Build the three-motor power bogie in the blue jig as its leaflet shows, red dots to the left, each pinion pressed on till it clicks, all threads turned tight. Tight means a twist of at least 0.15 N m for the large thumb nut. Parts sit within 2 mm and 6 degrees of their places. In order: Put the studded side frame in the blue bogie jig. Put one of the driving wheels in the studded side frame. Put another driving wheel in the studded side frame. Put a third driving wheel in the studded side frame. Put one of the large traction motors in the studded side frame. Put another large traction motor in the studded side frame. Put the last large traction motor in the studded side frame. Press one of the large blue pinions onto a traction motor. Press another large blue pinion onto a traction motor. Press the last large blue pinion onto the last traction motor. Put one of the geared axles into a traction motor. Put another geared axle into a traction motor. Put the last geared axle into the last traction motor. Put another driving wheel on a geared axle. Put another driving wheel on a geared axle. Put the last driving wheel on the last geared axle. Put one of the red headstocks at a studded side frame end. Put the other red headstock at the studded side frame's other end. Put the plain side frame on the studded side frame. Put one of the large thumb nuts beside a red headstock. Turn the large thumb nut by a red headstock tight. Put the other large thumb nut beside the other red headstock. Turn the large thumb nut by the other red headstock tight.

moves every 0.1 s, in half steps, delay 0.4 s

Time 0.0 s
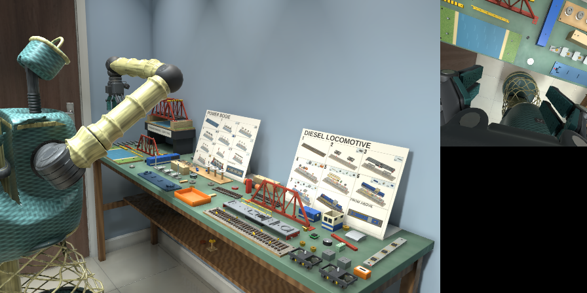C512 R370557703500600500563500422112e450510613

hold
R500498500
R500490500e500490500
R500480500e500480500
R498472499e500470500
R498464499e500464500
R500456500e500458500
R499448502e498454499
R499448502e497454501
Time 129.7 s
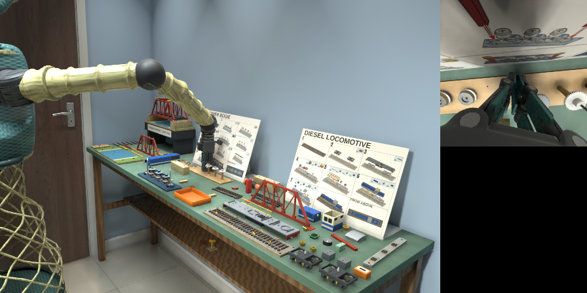C512 R488623680500600500527500404004e436506588

R497400498
R485392494
R468404488500498500500
R439436474500492500500
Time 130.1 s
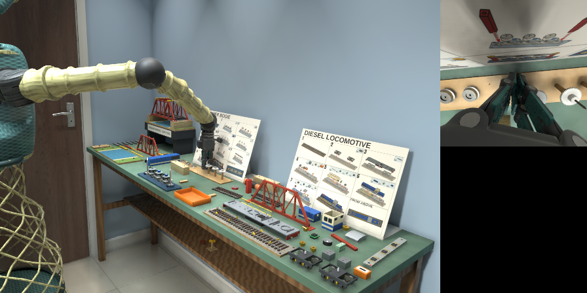C512 R488617680500600500527500404004e435503585

R409468462497486501500
R392488452499480502500
R384496449499476502500
R379500449499476502500
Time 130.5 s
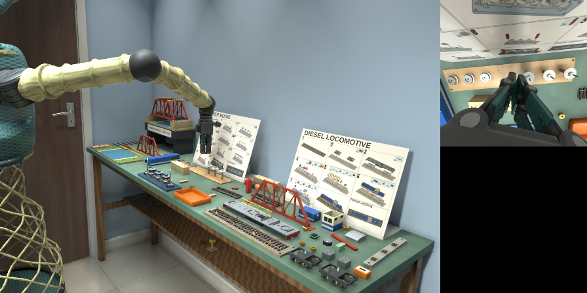C512 R481594677501600501529501404004e432497573

R378502448499476502500
R380502447498476503500
R384504449498476503500
R396510456499480502500
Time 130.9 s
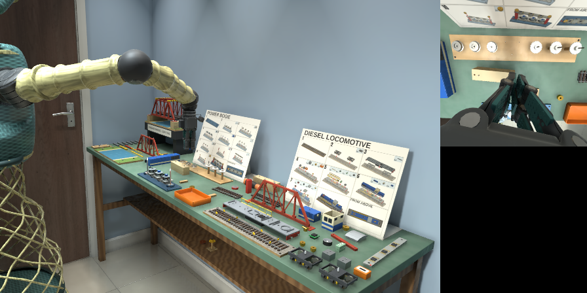C512 R460592668501600501542500409004e427502553

R416518466499486502500
R445530475
R472540489
R489546496
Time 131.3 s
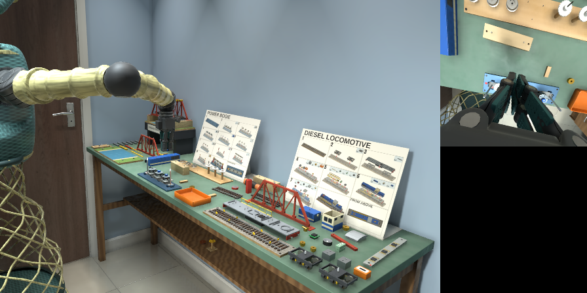C512 R435593657501600501558500418004e420514537

R496546500
R497540501
R497532501
R498518499
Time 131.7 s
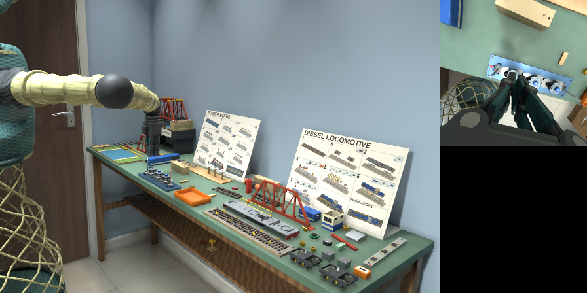C512 R425600652500600500561500421004e419518534

R500504500
hold
hold
R499500502
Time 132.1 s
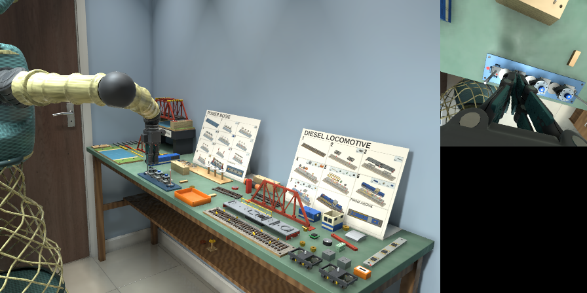C512 R425608652500600500561500421004e420517536

hold
hold
hold
hold
R499502502500498500500
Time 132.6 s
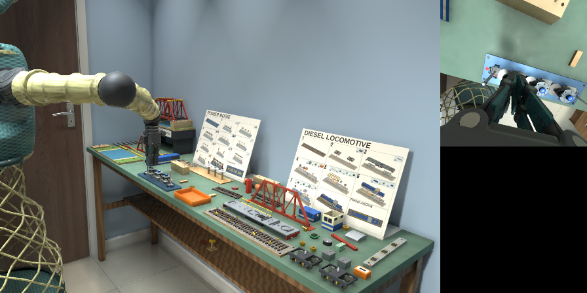C512 R425609652500600500561500421004e420517536

R499506502
R497508501
R497510501
R500510500
R500508500
R499508502
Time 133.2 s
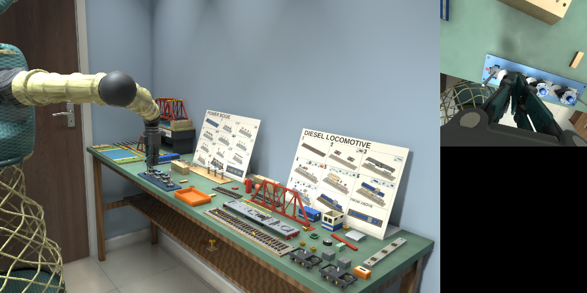C512 R425610652500600500562500421004e420517537

R499506502
hold
hold
R499504502
